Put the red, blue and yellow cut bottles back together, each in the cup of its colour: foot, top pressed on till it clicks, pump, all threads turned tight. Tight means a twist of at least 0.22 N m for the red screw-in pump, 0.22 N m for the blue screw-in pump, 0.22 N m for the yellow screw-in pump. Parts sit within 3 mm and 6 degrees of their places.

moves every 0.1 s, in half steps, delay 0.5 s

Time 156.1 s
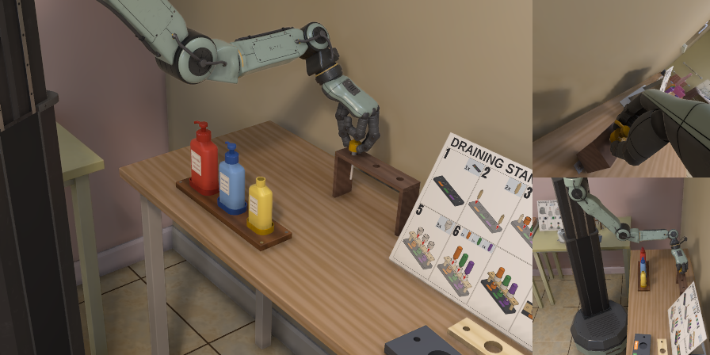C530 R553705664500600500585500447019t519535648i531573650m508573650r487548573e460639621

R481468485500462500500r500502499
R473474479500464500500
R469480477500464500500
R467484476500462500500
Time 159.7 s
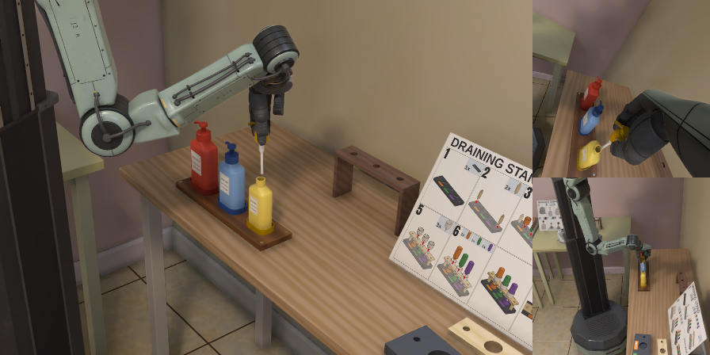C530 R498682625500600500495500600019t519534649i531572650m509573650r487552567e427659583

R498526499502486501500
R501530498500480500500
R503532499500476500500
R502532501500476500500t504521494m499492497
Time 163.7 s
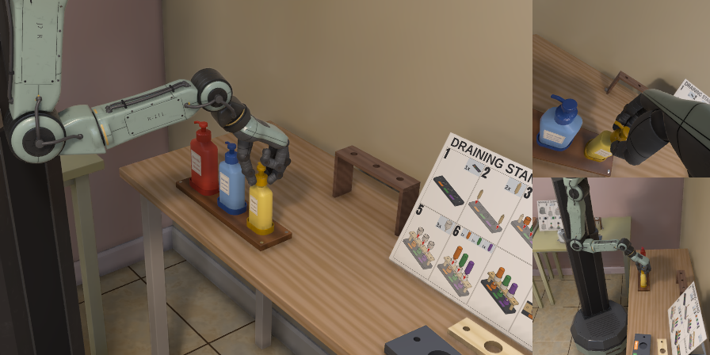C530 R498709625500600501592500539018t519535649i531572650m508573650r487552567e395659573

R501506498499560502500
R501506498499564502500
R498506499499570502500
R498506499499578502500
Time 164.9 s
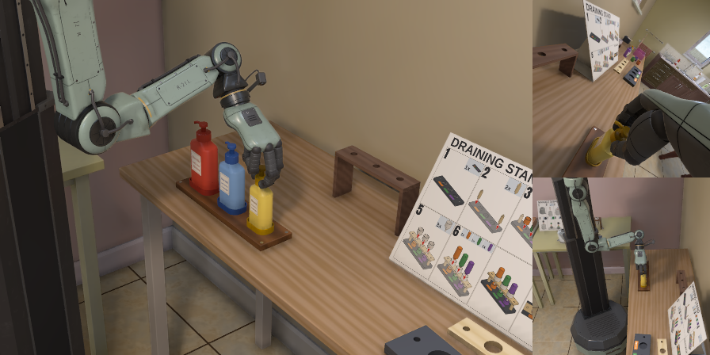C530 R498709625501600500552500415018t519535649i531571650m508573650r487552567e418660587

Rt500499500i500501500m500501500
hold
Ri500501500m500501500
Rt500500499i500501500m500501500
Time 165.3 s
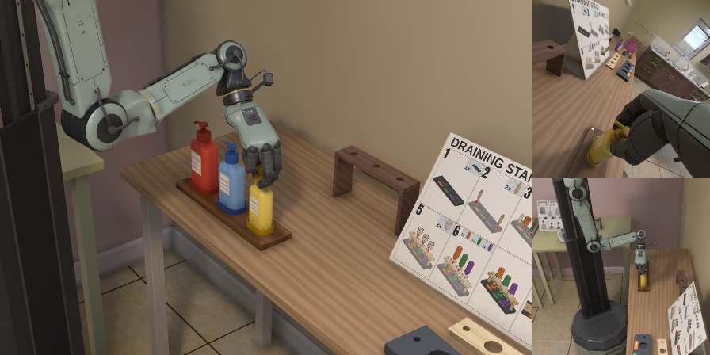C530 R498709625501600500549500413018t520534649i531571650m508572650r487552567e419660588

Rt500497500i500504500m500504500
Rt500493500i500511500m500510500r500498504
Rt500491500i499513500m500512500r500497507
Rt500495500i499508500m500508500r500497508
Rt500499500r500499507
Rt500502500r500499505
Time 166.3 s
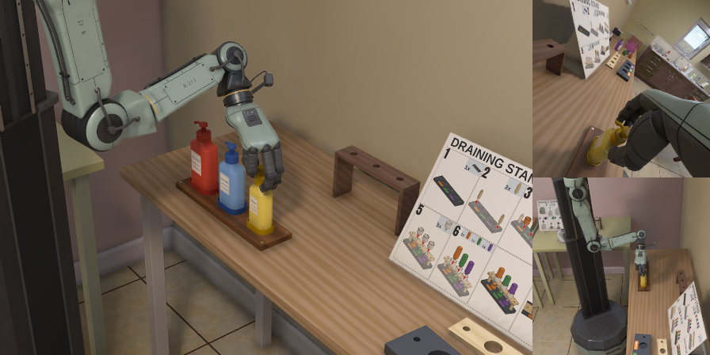C530 R498709624500600500549500413043t519524649i531586650m508586650r487549575e419660588

R498498499500420500500
R498498499501424498500
R500498500501432498500
R500498500501436498500
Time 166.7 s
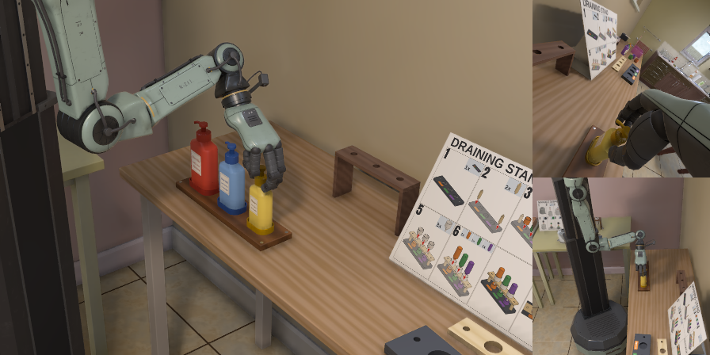C530 R498709625500600500565500424041t519526649i531586650m508586650r487548579e415660584

R500500500503440499500
R500500500503446499500
R500498500501450498500
R500500500500452500500
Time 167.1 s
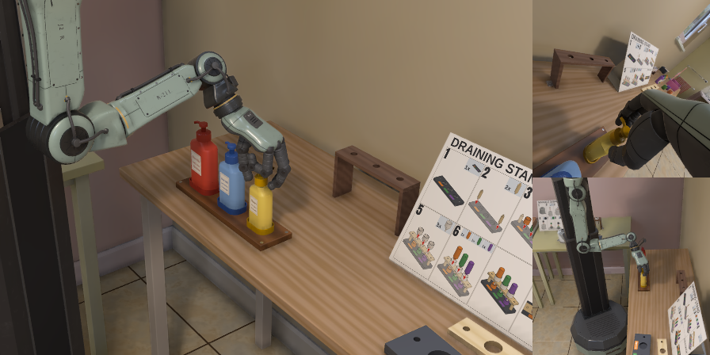C530 R498709624499600499594500465041t519526649i531586650m508586650r487549580e406660575

R500500500500452500500
R500498500502452501500
R500498500503452499500
R500498500501452498500
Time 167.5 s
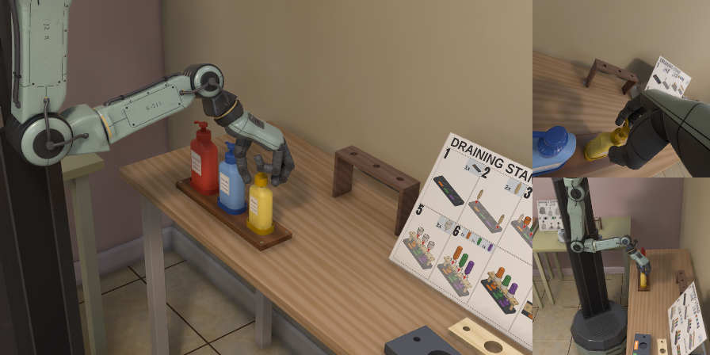C530 R498709625500600500600500509041t519526649i531586650m508586650r487549580e397659571

R500500500500450500500
R502500501500448500500
R502500501500446500500
R500500500499444502500
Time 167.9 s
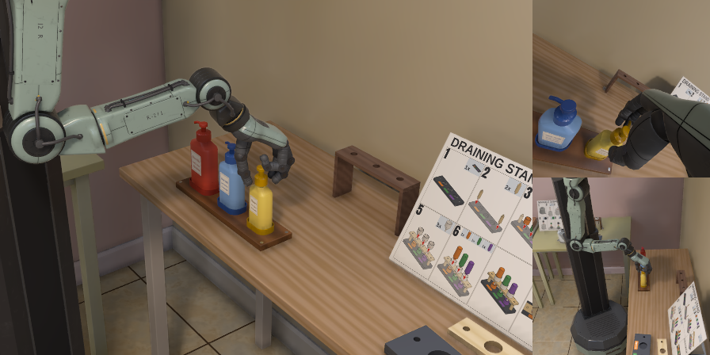C530 R498709625500600500590500544041t519526649i531586650m508586650r487549580e395658573

R498500499499438502500
R500500500500428500500
R500500500500422500500
R500500500499414502500
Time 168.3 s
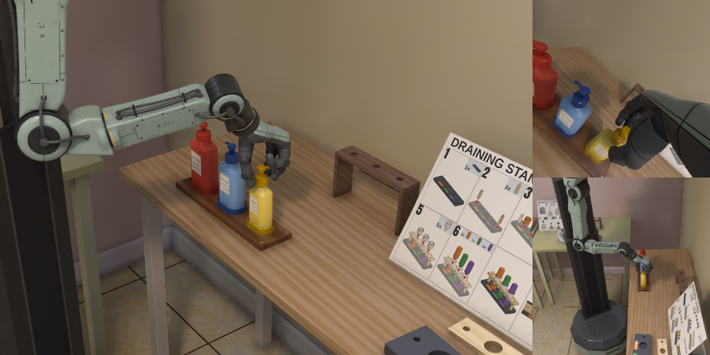C530 R498709625500600500566500575041t519526649i531586650m508586650r487549580e398659577

R500502500498408504500
R501500498498420504500
R500498500499438502500
R500500500499464502500
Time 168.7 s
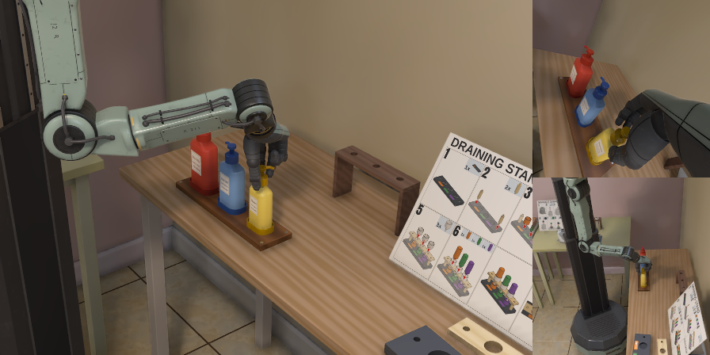C530 R498708625501600500521499598041t519526649i531586650m508586650r487549580e410660580

R498500499499488502500
hold
hold
Rt500501500i500498500m500499500
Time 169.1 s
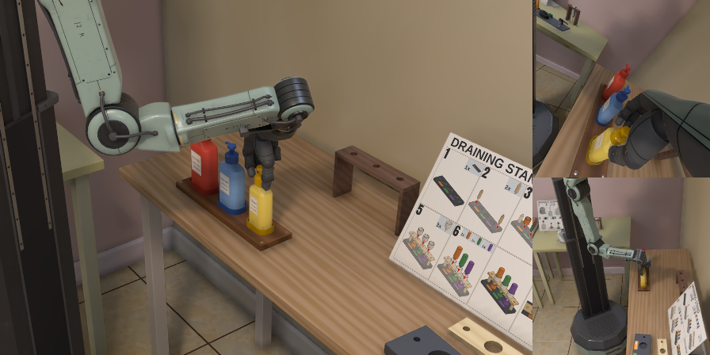C530 R498709625500600501460500592041t519526649i531586650m508586650r487549580e429659583

Rt500504500i500495500m500496500
Rt500505500i500494500m500495500
Ri500494500m500495500
Rt500504500i500494500m500495500
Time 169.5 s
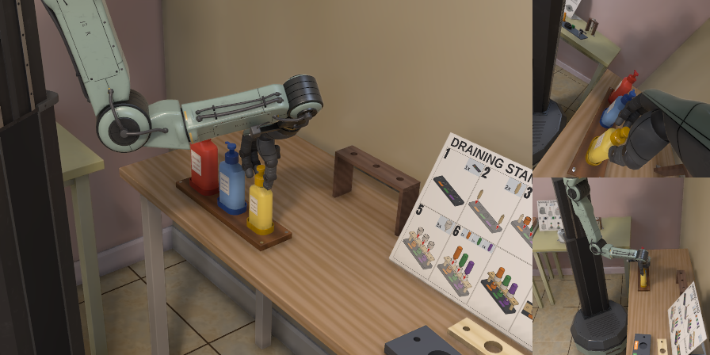C530 R498708625500600500450500587041t519526649i531586650m508586650r487549580e434658585

Rt500504500i500494500m500495500
Rt500504500i500494500m500495500
Rt500504500i500494500m500495500
Rt500499500i500499500m500495500
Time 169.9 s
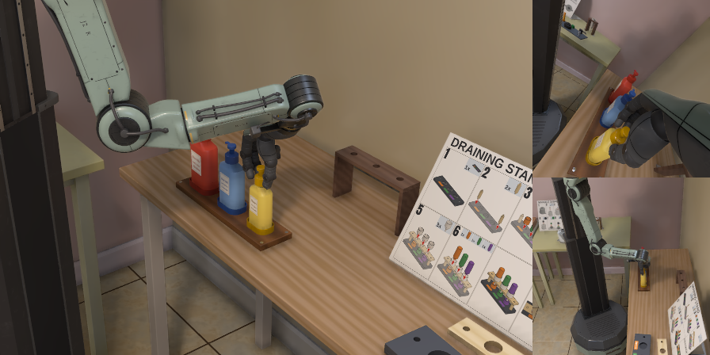C530 R498709625500600500451500587031t519530649i531580650m508582650r487549580e434658585

Rt500503499i500497499m500499499
Rt501514497i499493498m500496498r500500498
Rt502521495i498490497m499494497r500500496
Rt502519495m499493497
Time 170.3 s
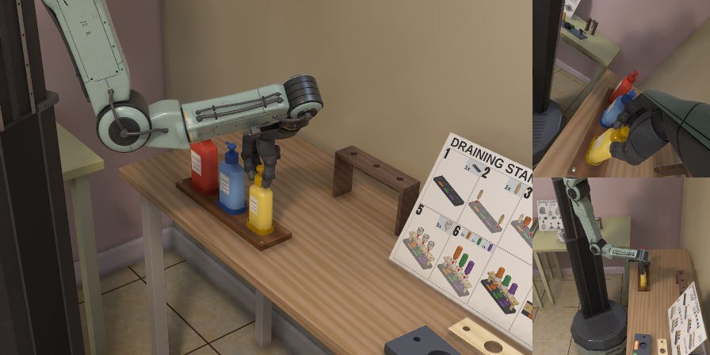C530 R498709625500600500451500587023t520533649i531574651m508576650r487549580e434658585

R500500500500516500500t502518495i498489497m499491497r500500496
R500500500500538500500m500491497r500500497
R500500500500562500500t503519494i498488496r500500497
R500502500498584499500t503522494i498488496m500490496r500501497
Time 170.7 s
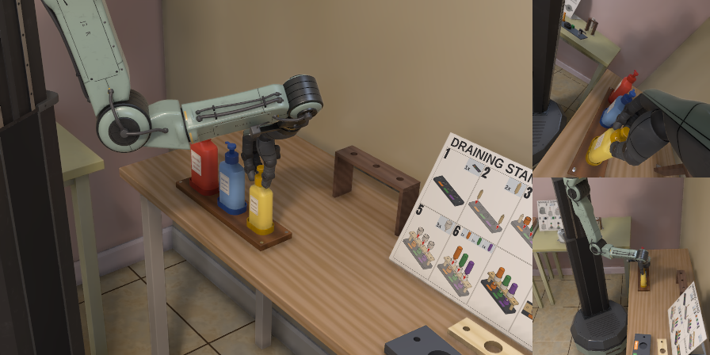C530 R498709625500600500451500587020t519534649i531573650m508575650r487549579e434658585

R498502499499590497500t504525492i498487495m500488495r500501497
R498500499501586498500t504526492i498486495r500501497
R500500500501578498500m499488495r500501497
R502502501499568497500
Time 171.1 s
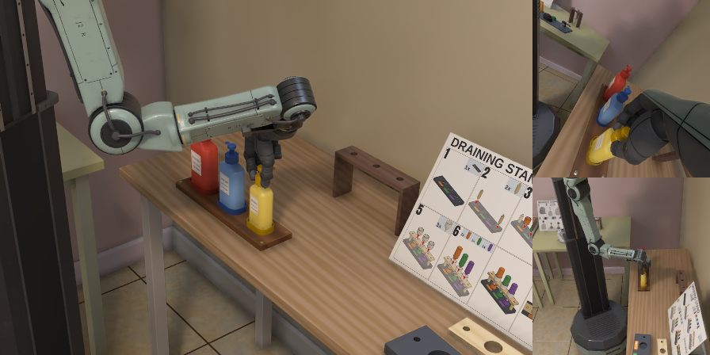C530 R498709625499600500469500595019t519535649i531572651m508575650r487549574e430659584

R500502500499562497500
R500500500501560498500r500501499
R500500500501554498500
R500500500498550499500
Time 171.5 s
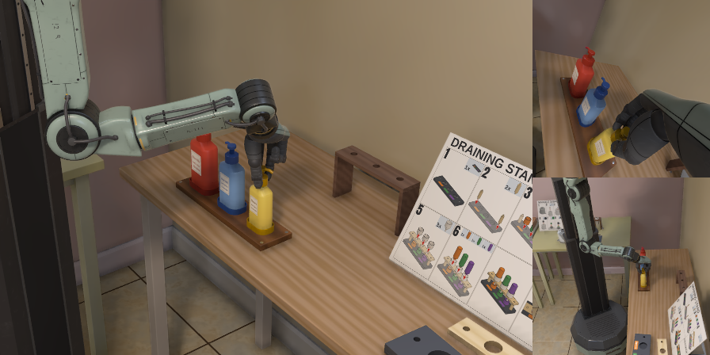C530 R498709625499600500533500594019t518535649i532571650m509574650r487550570e411660580

R500500500498548499500
R501500498500548500500
R501500498500548500500
R498500499498548499500t505526491
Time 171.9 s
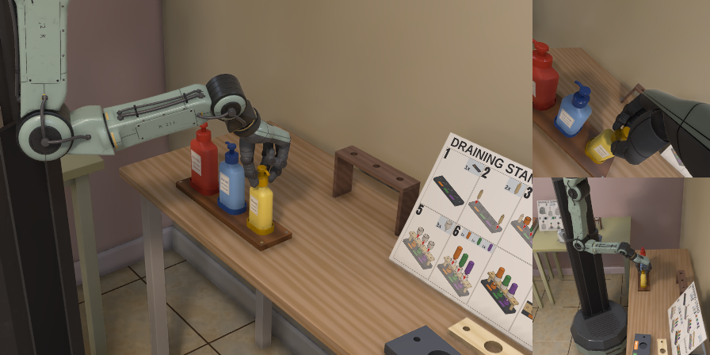C530 R498709625500600501573500569018t518535649i532571650m508574650r487551568e398659577

R498500499498548499500
R500500500500550500500
R500500500500554500500
R500500500500556500500
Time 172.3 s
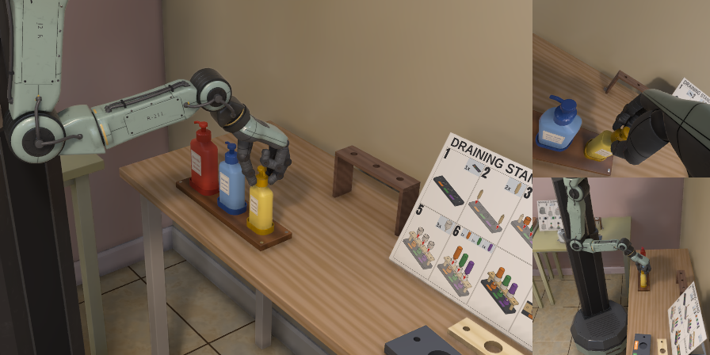C530 R498709625500600500593500537018t518535649i532571650m508574650r487551568e395658573

R502500501500556500500
R500500500500554500500
R500500500499548502500
R500500500499532502500
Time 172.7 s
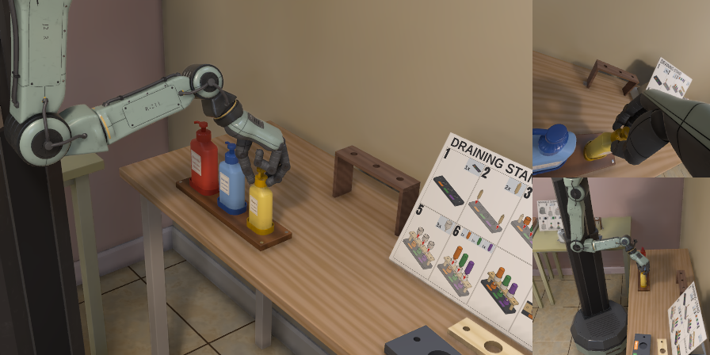C530 R498709625500600500600500500018t519536649i532572650m508574650r487551568e397659570

hold
R500500500
hold
Rt505522494i497488496m500490496
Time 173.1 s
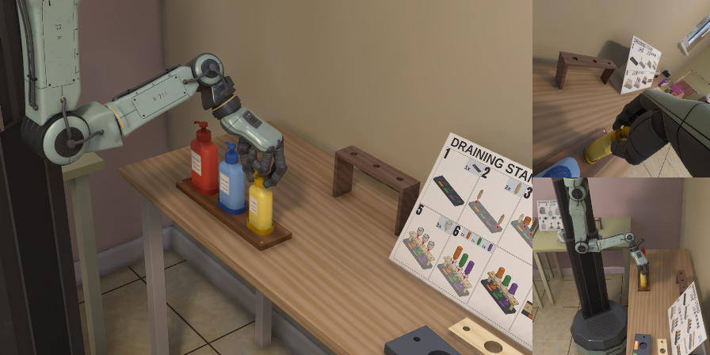C530 R498709625501600501592499460018t519536648i532572650m508574650r487551568e404660573

Rt502509498i499495499m500496499
Rt499500500i501500500m499500500
Rt499500500i500501500m500501500
Rt500500499
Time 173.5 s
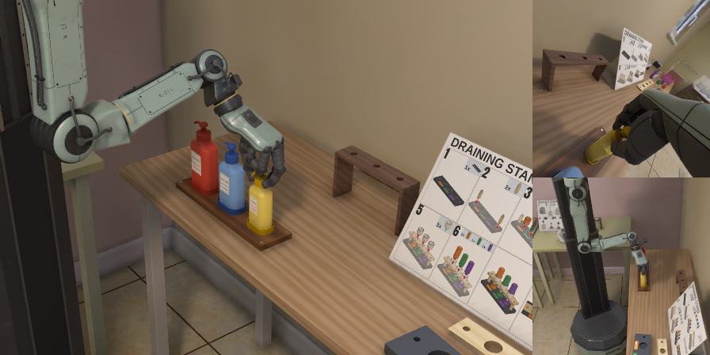C530 R498709625500600500587500451018t519536648i532572650m508574650r487551568e408660576

Rt500500499i499501500m500501500
Rt500499500i500502500m500502500
Rt500495500i500507499m500506499r500499502
Rt501491500i499513499m500509500r500499506
Rt501490500i499513499m500511500r500497508
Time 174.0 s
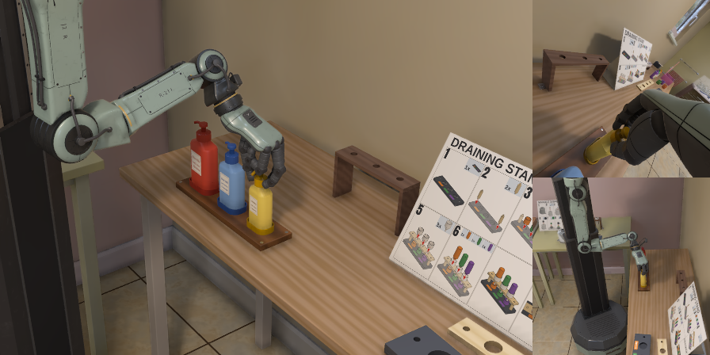C530 R498709625500600500587500451022t519533649i532573651m508576650r487551568e408660576

Rt501490500i499512500m500511500r500498508
Rt500493500i500508500m500508500r500499506
Rt500496500
Rt500499500
Rr500500501
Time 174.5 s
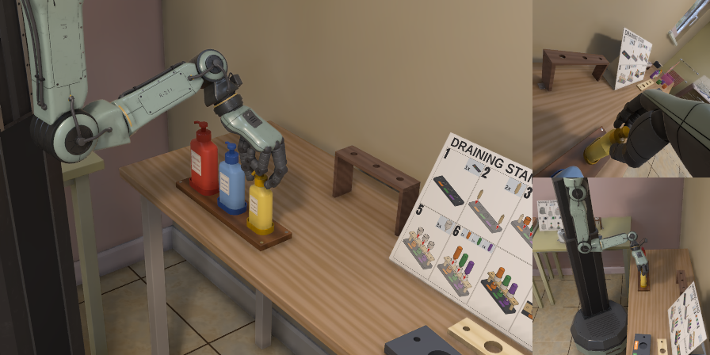C530 R498709625500600500587500451034t519528649i531580650m508582650r487550570e408660576

R500500500500486500500
R500500500500466500500
R500500500500452500500
R500498500500444500500
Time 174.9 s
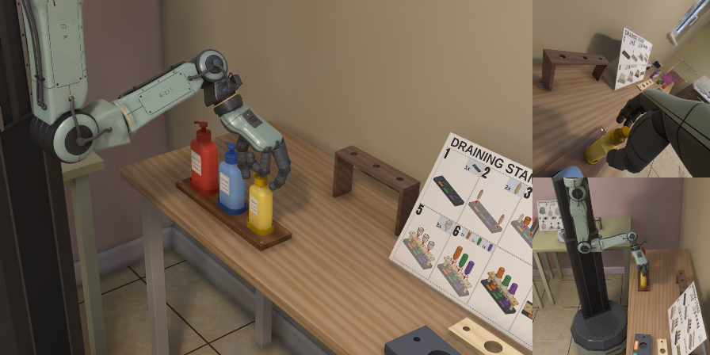C530 R498709625500600500587500451056t519518649i531593650m508593650r487549579e408660576

R500498500501442498500
R499500502503444499500
R499500502502448501500
R500500500500450500500
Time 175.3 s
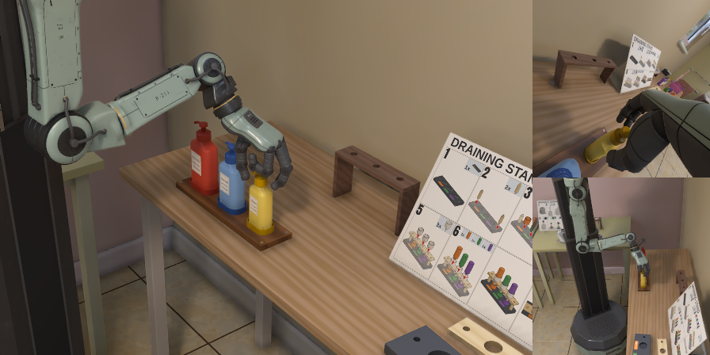C530 R498709625500600500594500467056t519519649i531593650m508593650r487548580e405660574

R500500500501450498500
R500500500501452498500
R500500500500454500500
R500500500502452501500
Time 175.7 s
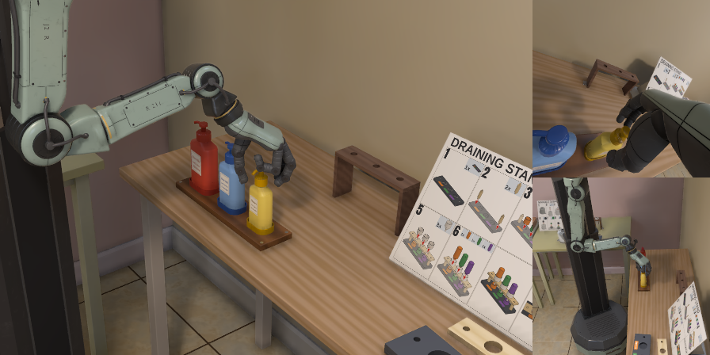C530 R498709625499600500600501510056t519519649i531593650m508593650r487548580e397659571

R500500500502450501500
R501500498500448500500
R500500500500444500500
R500500500500440500500
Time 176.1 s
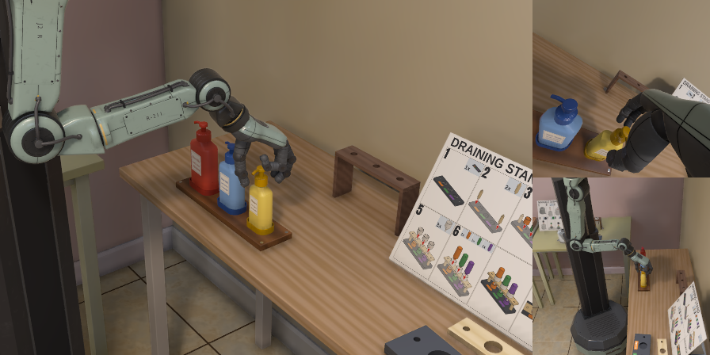C530 R498709625500600500589500546056t519519649i531593650m508593650r487548580e394658573

R500500500499434502500
R500500500499430502500
R500500500499438502500
R501500498499452502500
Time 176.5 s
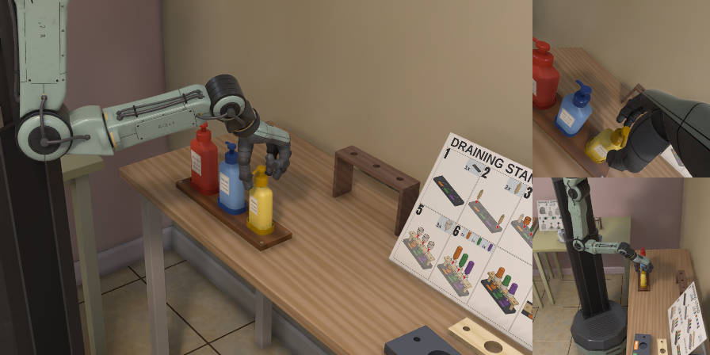C530 R498709625500600500565500576056t519519649i531593650m508593650r487548580e398659577

R500500500499472502500
hold
hold
R498500499500500500500
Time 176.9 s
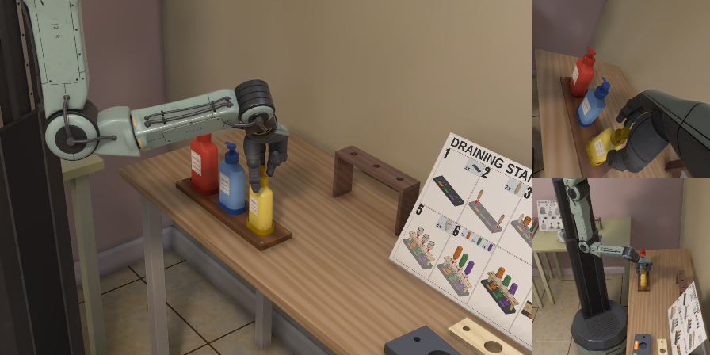C530 R498709625501600500520500598056t519519649i531593650m508593650r487548580e410660580

hold
hold
Rt500502500i500499500m500498500
Rt500505500i500495500m500495500
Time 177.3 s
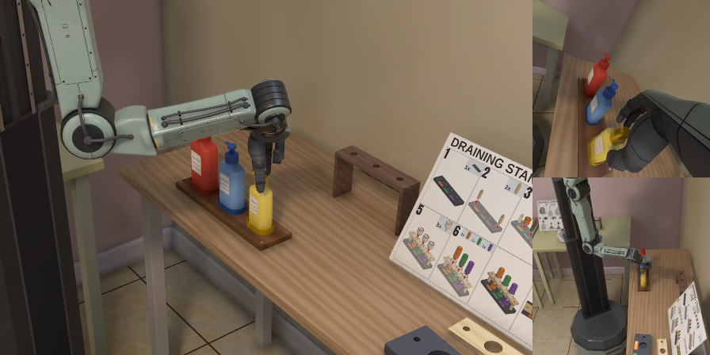C530 R498709625500600500502500600056t519519649i531593650m508593650r487548580e418660581

Rt500505500
Rt500505500i500495500m500495500
Rt500504500i500495500m501495500
Rt500504500m501495500
Rt500504500i500496500m500495500
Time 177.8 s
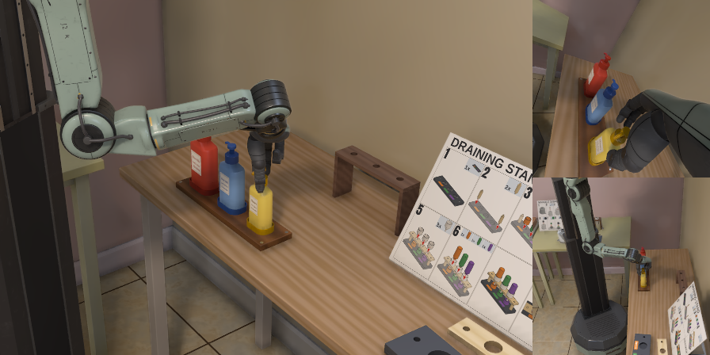C530 R498709625500600500502500600054t520519649i531593650m508592650r487548580e418660581

Rt500504500i500496500m500495500
Rt500504500i500496500m500495500
Rt500504500i500496500m500495500
Rt500504500i500496500m500495500
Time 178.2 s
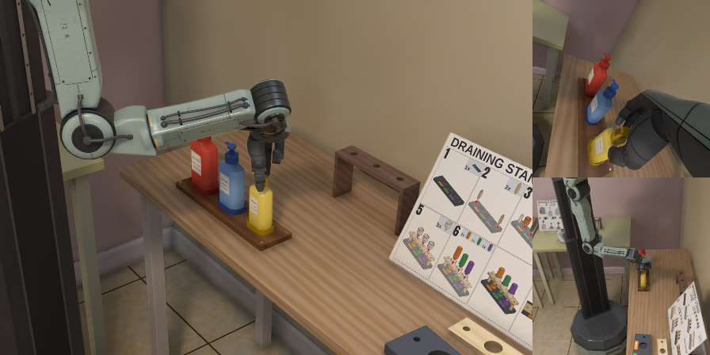C530 R498709625500600500502500600041t520525649i531586650m508585650r487548580e418660581

Rt500504500i500496500m500495500
Rt500504500i500495500m500495500
Rt499500500i500495500m500499500
Ri500495500
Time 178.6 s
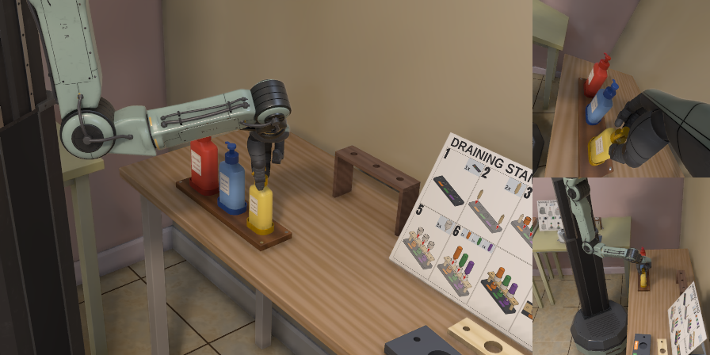C530 R498709625500600500502500600031t520530649i531581650m508579650r487548580e418660581

Ri500495500m500500499
Ri500498500
Rt501511498i499497499m500495498r500500499
Rt502521494i498493497m499490496r500500496
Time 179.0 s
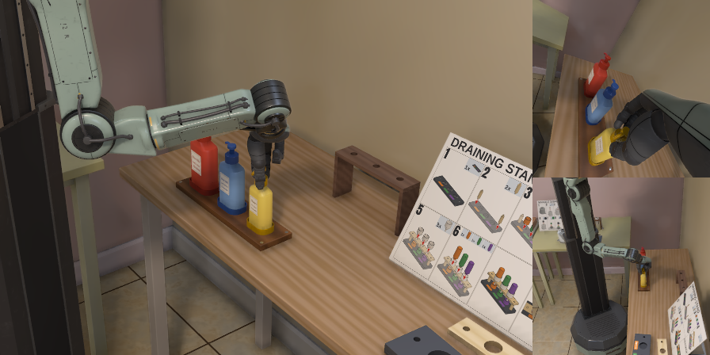C530 R498709625500600500502500600023t520533649i531575650m508575651r487548580e418660581

Rt503528492i498489496m499487495
R500500500500502500500t502526492i498488496r500500496
R502500501500520500500m499487495r500500497
R502500501500540500500r500500497
